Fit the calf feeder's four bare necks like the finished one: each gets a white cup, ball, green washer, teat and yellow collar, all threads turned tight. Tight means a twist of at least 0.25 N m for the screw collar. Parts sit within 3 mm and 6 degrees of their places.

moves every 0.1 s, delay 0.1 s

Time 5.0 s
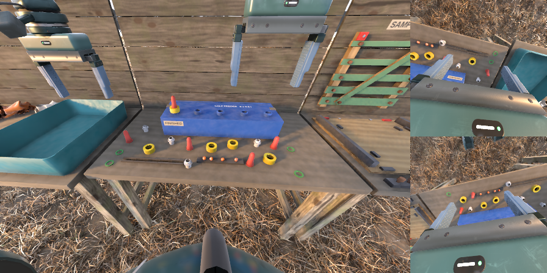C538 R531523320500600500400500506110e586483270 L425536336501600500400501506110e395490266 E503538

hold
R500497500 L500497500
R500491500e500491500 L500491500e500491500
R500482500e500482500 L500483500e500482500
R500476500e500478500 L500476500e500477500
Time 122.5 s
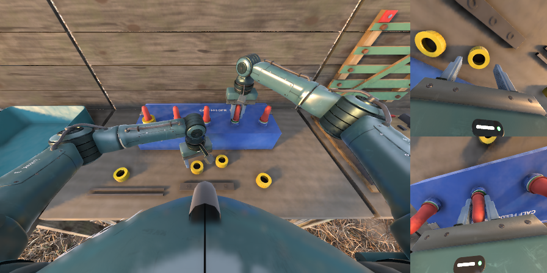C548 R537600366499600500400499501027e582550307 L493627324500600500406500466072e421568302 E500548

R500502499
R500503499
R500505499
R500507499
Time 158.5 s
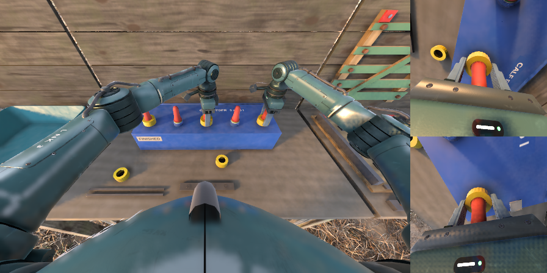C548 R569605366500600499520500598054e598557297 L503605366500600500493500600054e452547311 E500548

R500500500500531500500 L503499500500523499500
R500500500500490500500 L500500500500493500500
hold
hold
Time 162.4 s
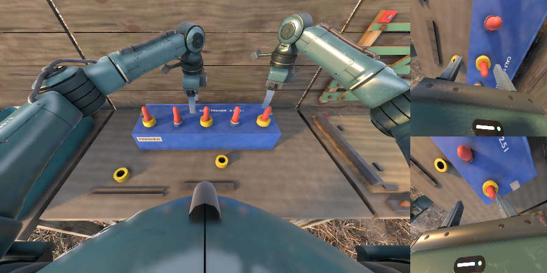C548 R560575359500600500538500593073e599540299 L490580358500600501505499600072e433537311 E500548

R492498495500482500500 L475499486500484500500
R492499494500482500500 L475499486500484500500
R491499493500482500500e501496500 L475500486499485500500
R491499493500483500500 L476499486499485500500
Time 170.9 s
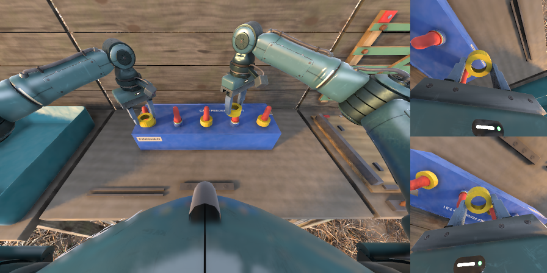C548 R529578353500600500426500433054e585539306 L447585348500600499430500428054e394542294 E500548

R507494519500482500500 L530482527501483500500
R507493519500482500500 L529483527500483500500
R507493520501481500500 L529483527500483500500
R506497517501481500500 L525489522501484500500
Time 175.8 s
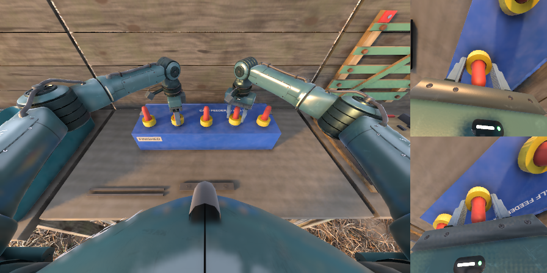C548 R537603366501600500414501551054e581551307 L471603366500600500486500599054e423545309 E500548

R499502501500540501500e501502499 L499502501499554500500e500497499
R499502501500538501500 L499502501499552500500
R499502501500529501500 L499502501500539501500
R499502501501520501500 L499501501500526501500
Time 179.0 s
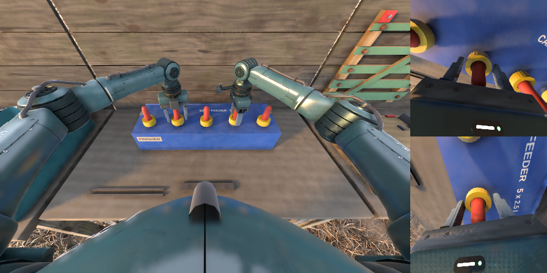C548 R536603366501600501479500598065e581553306 L471603366500600500595500531065e422545309 E500548

R500501500500445500500 L500500500500444500500
R500500500500444500500e502494501 L500500500500445500500e503500500
R500500500500444500500 L500500500501445500500
R501499500501445500500 L500500500501444500500
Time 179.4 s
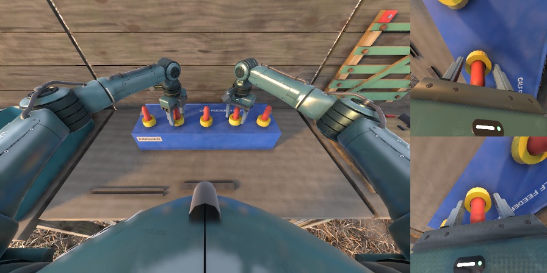C548 R536603366500600500414500550065e581551306 L471603366500600500541500591065e423546309 E500548

R500500500501445500500 L500501499500444499500
R500501500500445499500 L500501500500445499500e500500500
R500501500500445499500 L499500500501444500500
R500500500500445500500e500495501 L500499500501445500500
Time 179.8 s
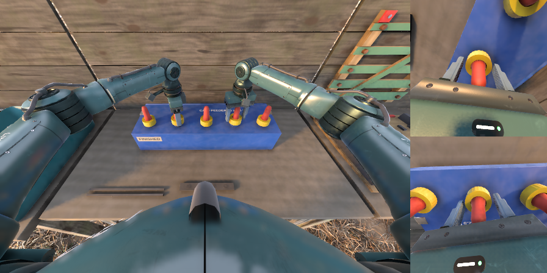C548 R536603366500600500405500470065e581550307 L471603366500600500460500592065e423546309 E500548

R500499500501444500500 L500500500500445500500
R500499500501444500500 L500500500500444500500
R500500500500445500500 L500500500501444500500
R500500500500445499500e500495501 L500500500501444500500e500500499
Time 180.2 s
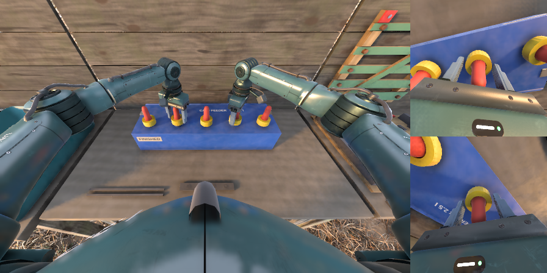C548 R536603366499600500457500410065e582549307 L471603366499600499406500533065e423548309 E500548

R500500500501445499500 L500500500501445499500
R500500500500445500500 L500500500501445499500
R500501500500445500500 L500501500500444499500
R499500500500445500500 L500501500500444500500e501502500
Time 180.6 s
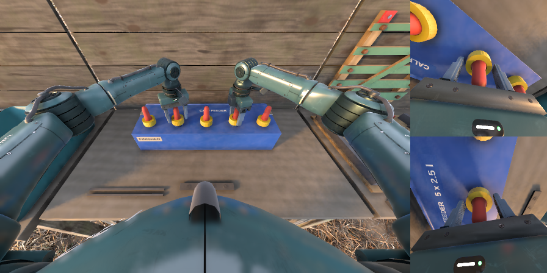C548 R536603366500600500527500404065e581548307 L471603366500600500407500462065e423549308 E500548

R500500500501444500500e502494500 L500500500501444500500
R500500500501444500500 L500499500501445500500
R501500500500445500500 L500500500500445500500
R500500500500445500500 L501500500500445500500e501500500
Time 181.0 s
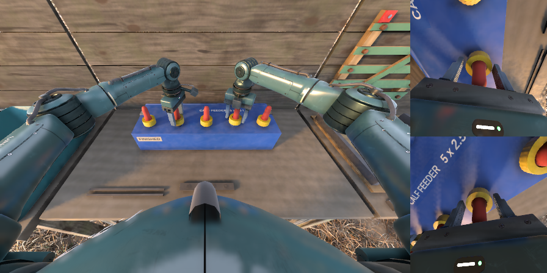C548 R536603366500600500594500465065e582546307 L471603366500600500476500403065e423550308 E500548

R500500500500448500500 L500500500501448500500
R500500500501468500500 L500500500501468500500
R500500500500488500500 L500500500500488499500
R500500500500498500500
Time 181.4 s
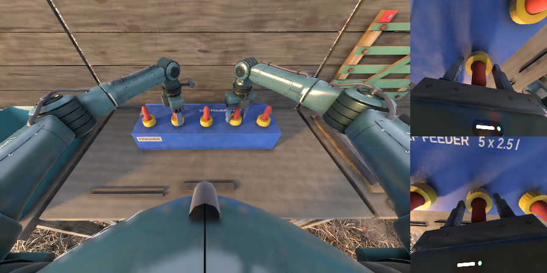C548 R536603366500600500595500532065e582546307 L471603366500600500543500410065e423550308 E500548

R500500500 L500500500500500500500
hold
R500500500500502500485 L500500500500502500484
R500500500500511500500 L500500500500511500500
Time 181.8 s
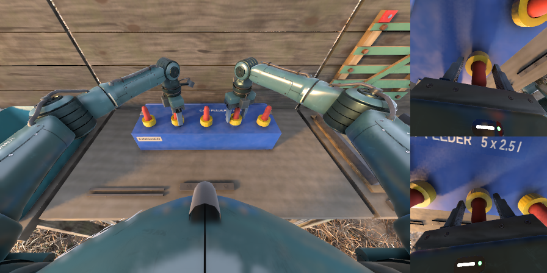C548 R536603366500600500594500533065e582546307 L471603366501600500544500410065e423550308 E500548

R500500500500522500500 L500501500500522500500
R500501500500536500500e500500500 L500501500500537500500
R500501500499549500500 L500501500500549500500
R499501500499554500500 L499501500500554501500
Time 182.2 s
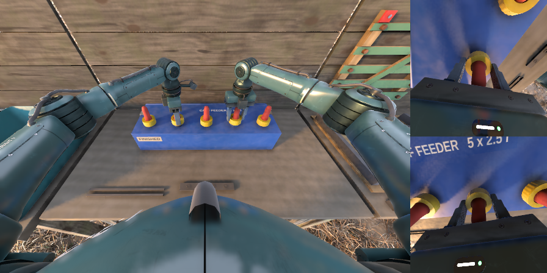C548 R536603367500600500600500502054e582546307 L471603366501600500513500401054e423550308 E500548

R499501500500553500500 L499501500499553501500
R499501500500540500500e501499500 L500501501499540500500e500494500
R499501500500526500500 L500500501499527500500
R498501500500520501500 L500500501500520501500
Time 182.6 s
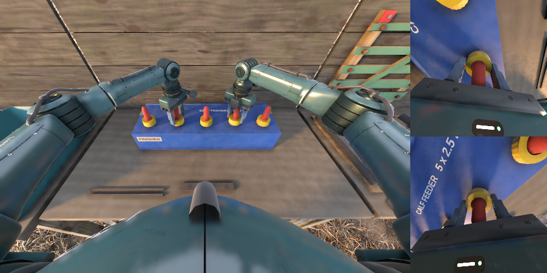C548 R537603367500600500576500435054e582547307 L471603366501600500445500417054e423549308 E500548

R498501500500519501500 L500500501500518501500
R498501500500518501500 L500500501499518500500
R498501500500520501500 L500500501499521500500
R498501500499533501500 L500500501500534501500
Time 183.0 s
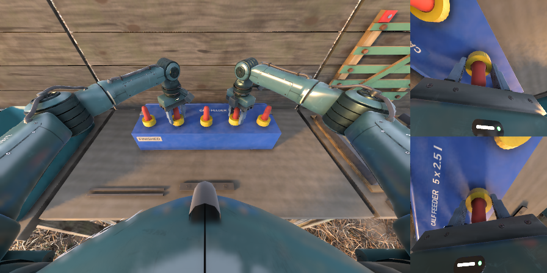C548 R537603366500600500554500416054e582547307 L471603366501600500423500436054e423548308 E500548

R498501500499547501500 L500501501500547501500
R498501501500554501500e500500500 L500501501499554501500
R498501501500553501500 L500501501499553501500
R498501501500540501500 L500500501500540501500
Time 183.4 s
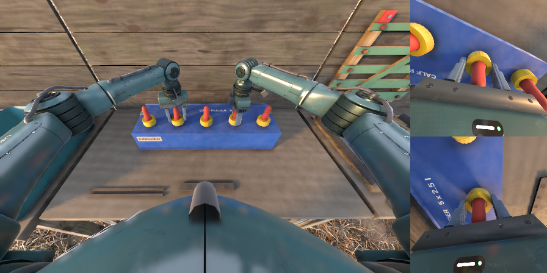C548 R537603366500600500495500400054e582548307 L471603366501600499400500494054e423548309 E500548

R498500501500526501500 L500500501500527501500
R498500502500520501500 L500500501500520501500e501496501
R498500502500518501500 L500500501500518501500
R498500502500518501500 L500500501500518501500
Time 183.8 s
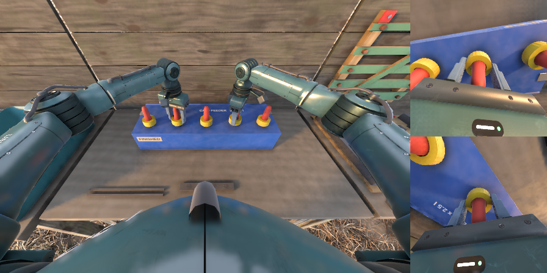C548 R537603366500600500450500413054e582549307 L471603366500600499408501540054e423548309 E500548

R498500502500521501500 L501500501500521501500
R498501502500533501500 L501500501500534501500
R498501502500547501500e499500500 L501501501500548500500
R498501502500554501500 L501501501500554500500
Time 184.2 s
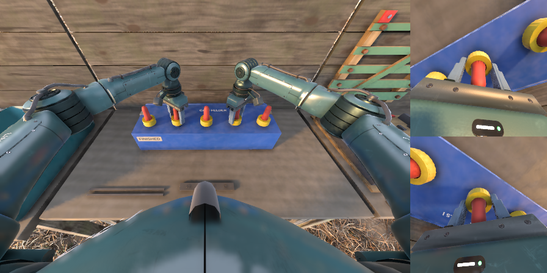C548 R537603366501600500422501437054e582550307 L471603366500600499429500570054e423547309 E500548

R498501502500556501500 L501501501500555500500e499496500
R499501503500556501500 L501501501500556500500
R499501503500555501500 L501501501500556500500
R499501503501555501500 L501501501499556500500
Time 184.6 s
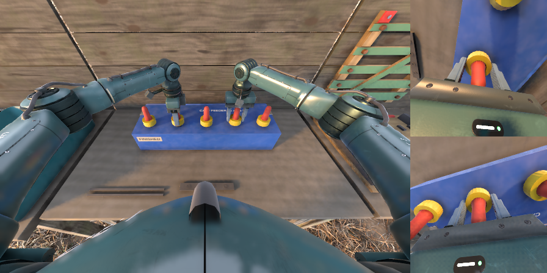C548 R537604366501600500401501514054e581551307 L471604366500600500502500600054e423546309 E500548

R500501503501556501500e501502500 L501501500499556500500e500496500
R500501503501556501500 L501501500499555501500
R500501502501553501500 L501501500499553501500
R500500502501540501500 L501500500499541501500
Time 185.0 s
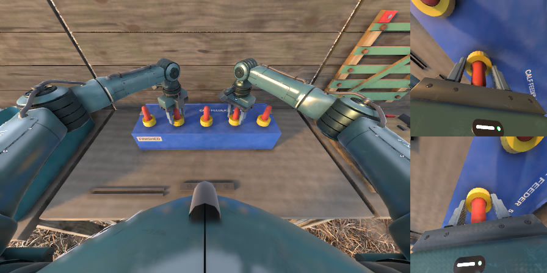C548 R536604366501600499443501582054e581552307 L471603366500600501575499566054e422545309 E500548

R500500502501527501500 L500500500499527501500
R500500502501520500500 L500500500499520501500
R500500502501518500500 L500500500499518501500
R501500502501518500500 L500500500500518501500
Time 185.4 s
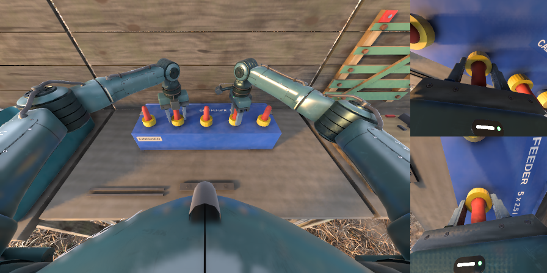C548 R536604366501600499486501599054e580553307 L471604366501600501597499524054e422545309 E500548

R501500501501521500500 L500500500500521501500
R501500501501534500500e501500500 L500500500499534501500e501496500
R500500501500543500500 L500500500499543501500
R500500501500531500500 L500500500500531501500
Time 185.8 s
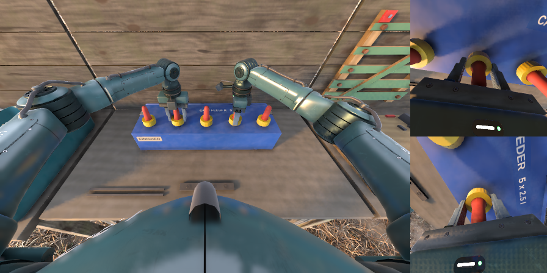C548 R536604366500600500523500597054e580554306 L471604366501600500599499487054e422545308 E500548

hold
L500500500500502501500
hold
hold
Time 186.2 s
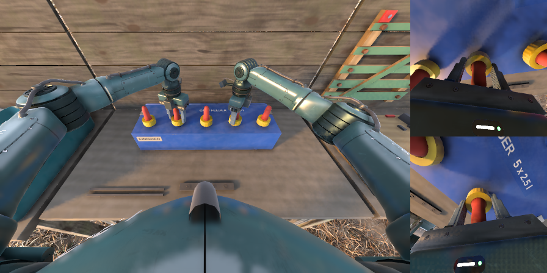C548 R536604366500600499548500588054e580554306 L471604366501600500592499461054e422545309 E500548

R500500501501490500511 L500500500500490501511
R500500501501477500500 L500500500501477500500
R500500500500462500500 L500500500501462500500
R500500500500451500500e502494500 L499500500500451500500e500498501
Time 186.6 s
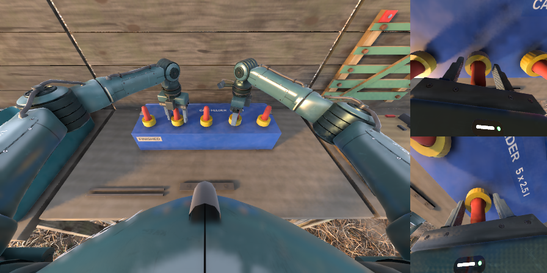C548 R536604366500600500527500596065e580554306 L471604366501600501599499483065e422545308 E500548

R500500500501446500500 L500500500500446500500
R501500500501445500500 L500500500501445500500
R500501500500445499500 L500501500501445500500
R500500500500445499500e501495501 L499500501500444500500e502500499
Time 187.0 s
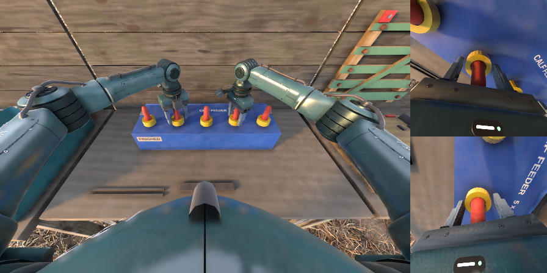C548 R536604366500600500450500586065e581553306 L471604366500600501581499559065e422545308 E500548

R500500500500445500500 L500500500500444500500
R501500500500444500500 L500500499501445500500
R500500500500444500500 L500500499501445500500
R500500500500445500500e501495501 L500500500500444500500e501500499
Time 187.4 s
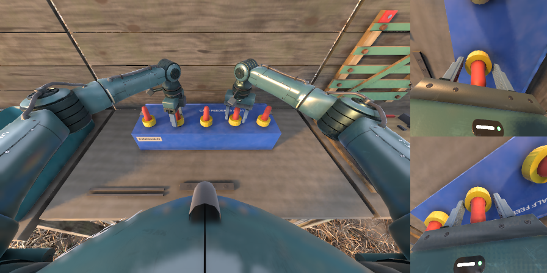C548 R536604366500600500402500521065e581551306 L471604366499600501511499599065e422546308 E500548

R500500500501445500500 L500500500500444499500
R500500500501445500500 L500500500501445499500
R500500500500445500500 L500500500501445500500
R500500500500445499500e500495501 L500500500500445500500e502500500
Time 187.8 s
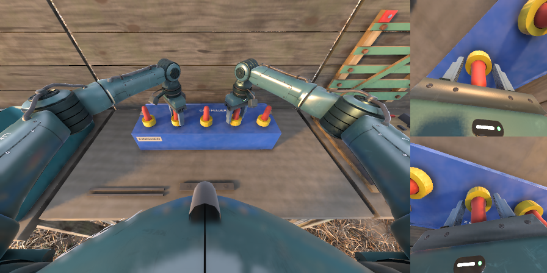C548 R536604366499600500418500443065e582550307 L471604366500600500434500575065e423547308 E500548

R500500500501444499500 L500500500500444500500
R500499500501445500500 L500500500501444500500
R500500500500445500500 L500500500501445499500
R500501500500445500500e499496501 L500500500501445499500e498499500
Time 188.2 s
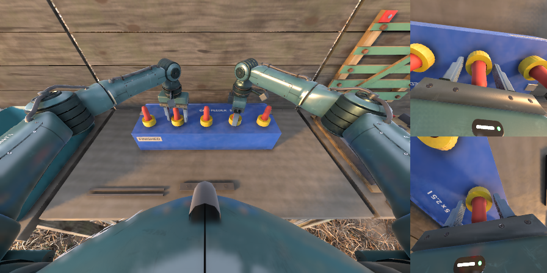C548 R536604366499600500486500401065e582548307 L471604366500600500400500502065e423548308 E500548

R499501500500444500500 L500500500500444500500
R500499500501444500500 L500500500500444500500
R500499500501445500500 L500500500501445500500
R500500500501445499500 L500500500501445500500
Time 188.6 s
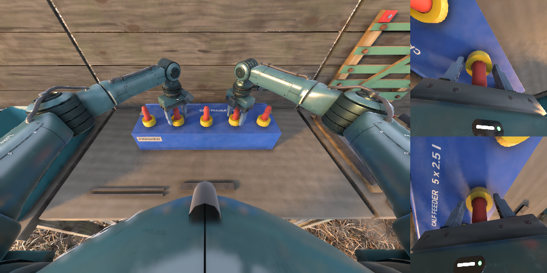C548 R536604366499600500564500423065e581548307 L471604366500600499431500428065e423549308 E500548

R500500500500445499500e500495501 L500500500501445499500e499502499
R500500500500444500500 L500500500501444499500
R500500500500445500500 L500500500501444500500
R500501500501449500500 L500500500500448500500
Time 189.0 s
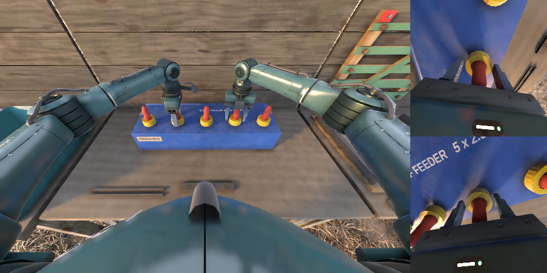C548 R536604366500600499600500495065e581546307 L471604366501600500507500400065e423550308 E500548

R500500500500468500500 L500500500500468500500
R501500500500488500500 L500500500500488500500
hold
R500500500500500500500
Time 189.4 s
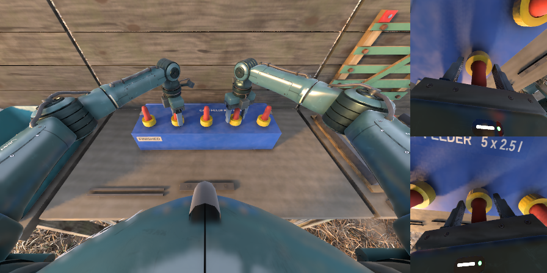C548 R536604366500600500594500533065e581546307 L471604366500600500545500411065e423551308 E500548

hold
R500500500500502500485 L500500500500502500484
R500500500500510500500 L500500500500511500500e499497500
R500500500500522500500 L500500500500522500500
R500500500500537500500e500499500 L500500500500537500500
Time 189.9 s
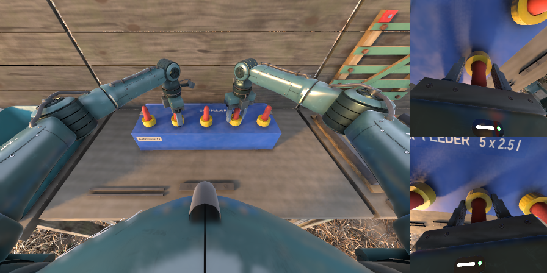C548 R536604366500600500596500528054e581547307 L471604366500600500538500408055e423551308 E500548

R500500499500549500500 L500500500500549500500
R499500499500554500500 L500500500499554500500
R499500500499555501500e500501500 L500500500499555500500e500494501
R499500500499555501500 L500500500499556500500
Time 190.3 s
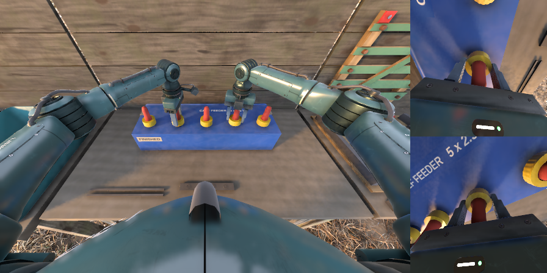C548 R537604366500600500593500463054e582547307 L471604366501600500474500403054e423551308 E500548

R498500500500555500500 L500500501499556501500
R498500500500555500500 L500500501499556501500
R498500500500553501500e500501500 L500500501499553501500
R498500500500540501500 L500500501499540501500
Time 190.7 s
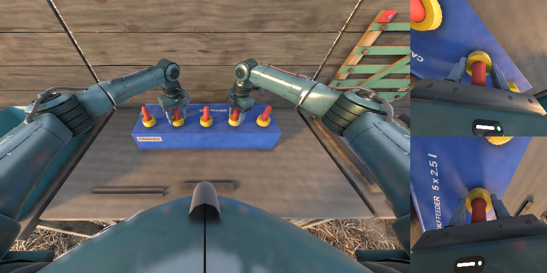C548 R537604366501600500536500407054e582548307 L471604366501600500411501454054e423549308 E500548

R498500501500526501500 L500500501500526501500
R498500501500520501500 L500500501500520501500
R498500501500519501500 L500500501500519501500
R498500501500518501500 L500500501500518501500
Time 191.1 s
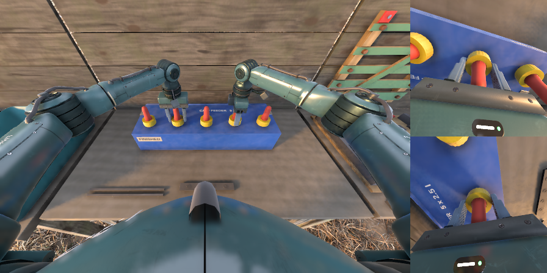C548 R537604366500600500489500401054e582549307 L471604366501600499400501500054e423549308 E500548

R498500501500520501500 L500500501500520501500
R498500501500533501500 L500500501500534501500e501496501
R498500502500547501500e498501501 L500500501500548501500
R498500502500554501500 L500500501500554501500
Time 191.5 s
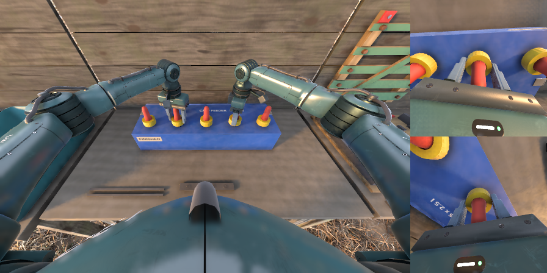C548 R537604366501600500454500411054e582549307 L471604366501600499407501536054e423548308 E500548

R498500502500556501500 L500500501500555501500
R498500502500556501500e499501500 L500500501500556501500e501496501
R498500502500555501500 L500500501500556501500
R499500503501555501500 L500500501500556501500
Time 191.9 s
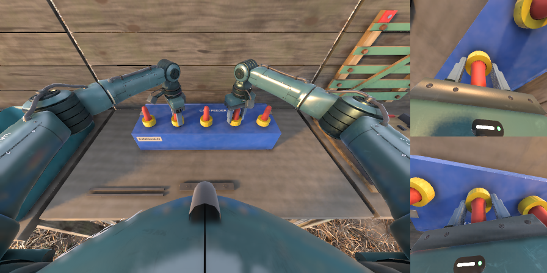C548 R537604366501600500404501472054e581550307 L471604366500600500462500593054e423547309 E500548

R499500503501556501500 L501500501500555500500
R499500503501556501500e500502500 L501500501500555500500e500496500
R499500503501555501500 L500500501499556500500
R500500502501555501500 L500500500499556500500
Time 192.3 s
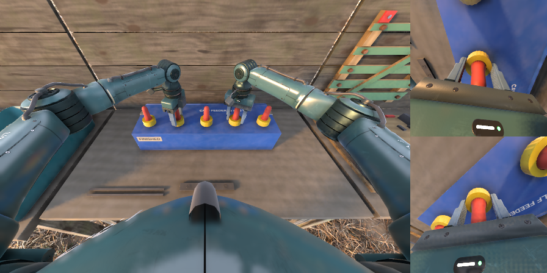C548 R536605366501600500415501552054e581552307 L471604366500600501542500591054e423546309 E500548

R500500502501555501500 L500500500499555501500
R500500502500556501500 L500500500499556501500
R500500502500554500500e499502500 L500500500499554501500e502496500
R500500502500541500500 L500500500499540501500
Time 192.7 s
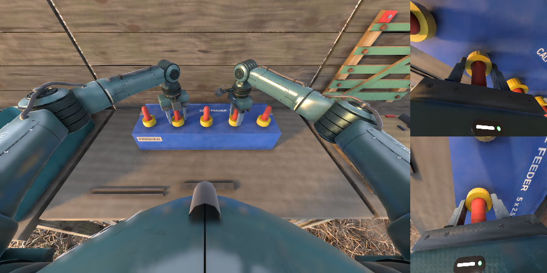C548 R536605366500600499480501598054e580554306 L471605366501600501595499530054e422546308 E500548

R500500501500526500500 L500500500500526501500
R500500501500519500500 L500500500500520501500
R500500501500518500500 L500500500500519501500
R500500501500519500500 L500500500500518501500
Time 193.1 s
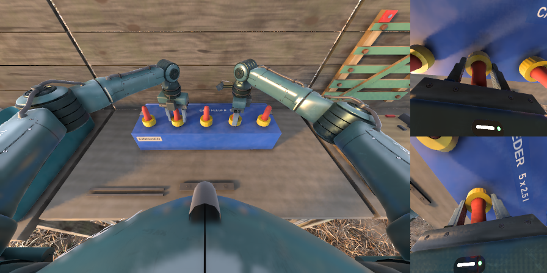C548 R536604366500600500526500596054e580554306 L471604366501600501599499483054e422545308 E500548

R500500501500517500500 L500500500500517501500
R500500501500511500500 L500500500500511501500
hold
hold
